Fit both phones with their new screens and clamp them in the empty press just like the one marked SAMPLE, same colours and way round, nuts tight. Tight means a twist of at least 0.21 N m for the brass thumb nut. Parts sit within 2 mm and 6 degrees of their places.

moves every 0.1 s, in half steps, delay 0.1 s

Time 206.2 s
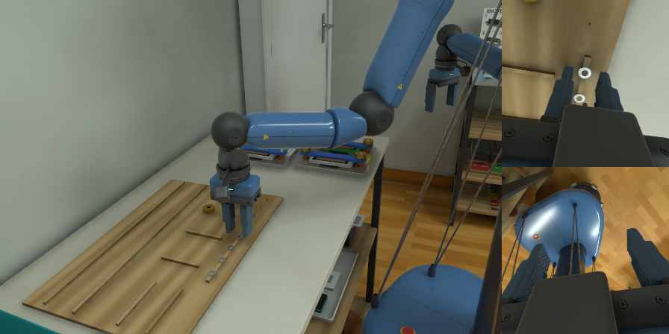C526 R650628601500600500587500550094e687585533 L484639448500600500592500460029e558585476

L500516500
L500506500
hold
L500500500500500500481
hold
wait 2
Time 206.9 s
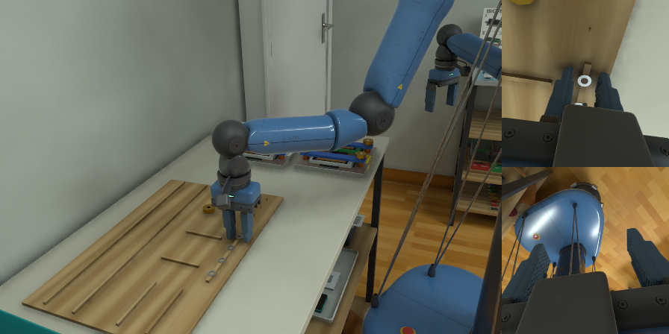C526 R650628601500600500587500550094e687585533 L484643449500600500592500460029e558585476

hold
hold
L500498500500500500494
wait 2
L500500500
hold
L500496500
L501482502
L500462506
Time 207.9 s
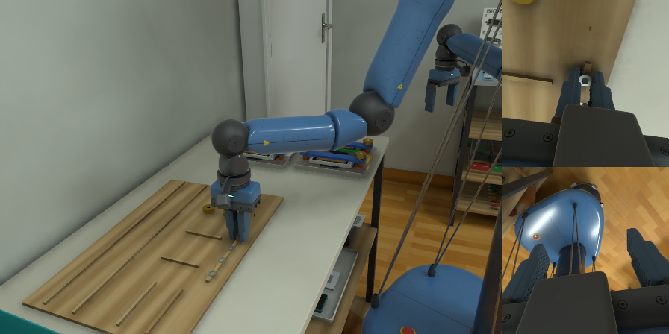C526 R650628601500600500587500550094e687585533 L484642448500600500592500460015e558585476

L501436523
L501422545500500500500
L502444579
L504474611
L503492630
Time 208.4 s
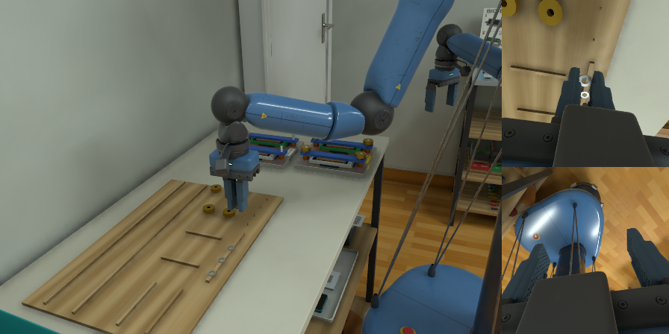C526 R650628601500600500587500550094e687585533 L484627459500600500592500460015e559585479

L503500637
L502502639
L503500641
L505500640
L505502640
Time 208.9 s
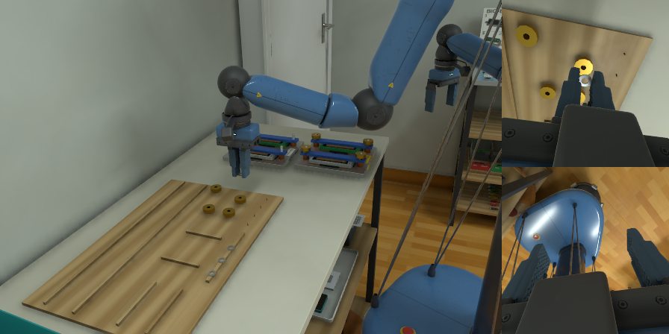C526 R650628601500600500587500550094e687585533 L485626496500600499592500460015e562587491

L502502639
L500500640
L501500642
L503502641
L503502641
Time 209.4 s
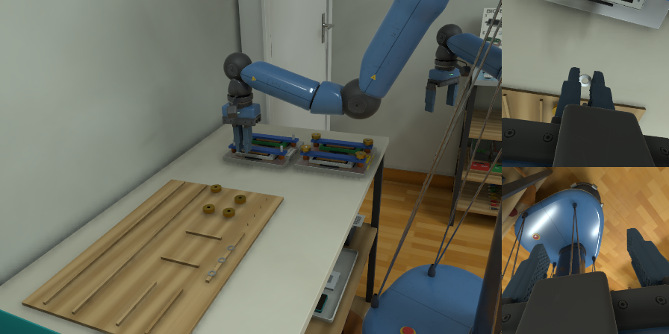C526 R650628601500600500587500550094e687585533 L486626534500600499592499460015e558584504

L500502640
L500502640
L503502635
L503500620
L502500596
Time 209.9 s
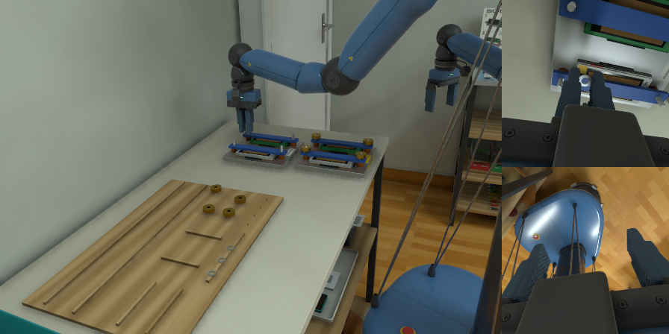C526 R650628601500600500587500550094e687585533 L487627572500600499592499460015e550573523

L501500560
L499500529
L497500510
hold
hold
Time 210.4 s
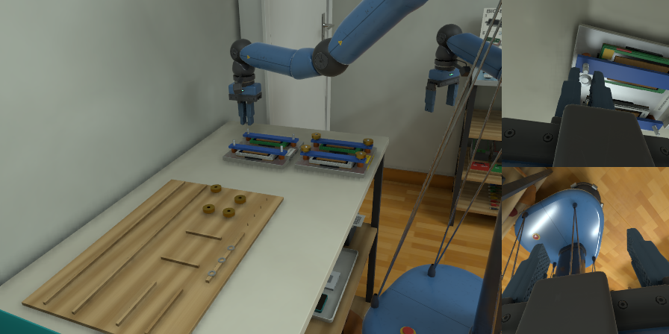C526 R650628601500600500587500550094e687585533 L487628587500600500592500460015e546565533

hold
hold
L502498499
hold
hold
